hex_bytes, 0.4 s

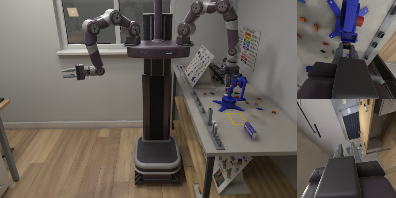R -535 475 1405, -94 0 -35, 3 100 -8, 26. L 533 567 1471, -1 100 5, -100 -1 -2, 23. Base. Camera 725, 0 42 91, 100 1 0

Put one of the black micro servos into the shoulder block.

806804808800800800BA68107F183F800800800DBD800800800
